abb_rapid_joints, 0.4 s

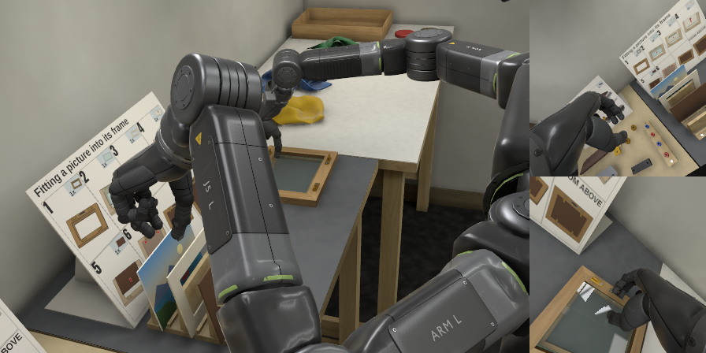R joints 83 44 -88 64 81 -62 15, 607 -328 66, -24 -3 -97, 96 12 -24, 32, tips 15 24 124, 24 71 125, 6 71 125, -10 40 66, -21 39 59. L joints 90 67 -51 114 79 -99 41, 429 321 334, 0 0 -100, -100 0 0, 20, tips 15 -30 124, 24 -65 125, 6 -64 125, -10 -40 66, -22 -39 60. Torso joints 323. Base. Camera 40 801 754, 39 -77 -51, -90 -42 -6
T_ROB_R: MoveAbsJ [83.5,43.9,-87.7,64.2,80.6,-62.3,14.9], vmax, fine, tool0;
T_ROB_R: g_MoveTo 32.3;
T_ROB_R: Set_thumb [14.7,23.7,124.2];
T_ROB_R: Set_index [23.9,71.2,125.2];
T_ROB_R: Set_middle [6.2,70.8,125.4];
T_ROB_R: Set_ring [-9.7,40.0,65.9];
T_ROB_R: Set_little [-21.1,39.2,59.4];
T_ROB_L: MoveAbsJ [90.3,67.1,-50.9,114.1,78.7,-98.8,41.3], vmax, fine, tool0;
T_ROB_L: g_MoveTo 19.7;
T_ROB_L: Set_thumb [15.0,-29.7,124.3];
T_ROB_L: Set_index [23.8,-64.6,125.5];
T_ROB_L: Set_middle [6.0,-64.3,125.2];
T_ROB_L: Set_ring [-9.7,-40.2,66.3];
T_ROB_L: Set_little [-21.5,-39.1,59.7];
Set_torso [322.6];
Set_base [0.0,0.0,0.0];

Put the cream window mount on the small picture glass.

T_ROB_R: MoveAbsJ [87.6,39.2,-89.8,74.1,76.3,-67.0,31.0], vmax, fine, tool0;
T_ROB_R: g_MoveTo 22.4;
T_ROB_R: Set_thumb [15.0,27.9,124.4];
T_ROB_R: Set_index [23.7,66.3,125.5];
T_ROB_R: Set_middle [6.2,65.9,125.2];
T_ROB_R: Set_ring [-10.7,40.0,65.9];
T_ROB_R: Set_little [-20.9,39.1,59.4];
T_ROB_L: MoveAbsJ [90.2,67.1,-50.9,114.1,78.6,-98.7,41.3], vmax, fine, tool0;
T_ROB_L: g_MoveTo 19.8;
T_ROB_L: Set_thumb [15.1,-29.5,124.3];
T_ROB_L: Set_index [23.8,-64.8,125.5];
T_ROB_L: Set_middle [6.8,-64.5,125.3];
T_ROB_L: Set_ring [-9.7,-40.2,66.4];
T_ROB_L: Set_little [-21.4,-39.2,59.7];
Set_base [0.1,-0.1,0.0];
